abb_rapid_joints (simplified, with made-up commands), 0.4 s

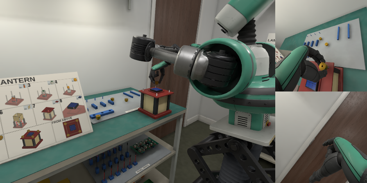R joints 68 96 -48 121 -135 34 -126, 564 -382 329, 65 0 -76, 76 -1 65, 72, tips 16 -12 123, 15 106 123, 6 44 74, -10 40 66, -21 39 59. L joints 109 20 -95 103 67 -104 116, 496 19 181, -1 0 -100, -81 -59 1, 18, tips 15 -29 124, 24 -62 125, 7 -61 126, -10 -43 56, -22 -42 51. Torso joints 224. Base. Camera -177 728 416, 74 -61 -30, -63 -78 4
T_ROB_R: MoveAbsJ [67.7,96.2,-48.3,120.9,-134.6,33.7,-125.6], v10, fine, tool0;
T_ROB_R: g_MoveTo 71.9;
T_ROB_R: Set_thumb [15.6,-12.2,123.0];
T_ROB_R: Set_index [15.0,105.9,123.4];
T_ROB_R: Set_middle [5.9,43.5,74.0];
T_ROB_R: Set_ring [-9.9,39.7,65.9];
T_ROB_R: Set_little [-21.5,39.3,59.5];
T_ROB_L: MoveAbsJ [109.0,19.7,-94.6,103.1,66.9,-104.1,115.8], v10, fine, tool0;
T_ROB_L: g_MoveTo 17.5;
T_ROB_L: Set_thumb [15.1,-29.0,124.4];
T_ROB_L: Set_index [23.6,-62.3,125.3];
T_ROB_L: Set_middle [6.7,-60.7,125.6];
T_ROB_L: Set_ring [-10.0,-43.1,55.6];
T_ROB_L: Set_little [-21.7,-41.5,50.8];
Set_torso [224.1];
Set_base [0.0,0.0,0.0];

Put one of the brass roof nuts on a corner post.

T_ROB_R: MoveAbsJ [67.6,96.2,-48.4,120.9,-134.6,33.6,-125.5], v10, fine, tool0;
T_ROB_R: g_MoveTo 71.7;
T_ROB_R: Set_thumb [15.6,-12.4,123.1];
T_ROB_R: Set_middle [5.9,43.5,73.9];
T_ROB_R: Set_little [-21.3,39.4,59.4];
T_ROB_L: MoveAbsJ [109.7,19.6,-95.8,102.9,67.4,-103.1,116.1], v20, fine, tool0;
T_ROB_L: g_MoveTo 2.6;
T_ROB_L: Set_thumb [15.1,-48.1,118.4];
T_ROB_L: Set_index [22.4,-54.1,122.5];
T_ROB_L: Set_middle [5.9,-47.8,119.7];
T_ROB_L: Set_ring [-10.4,-42.7,55.7];
T_ROB_L: Set_little [-21.3,-41.3,50.9];
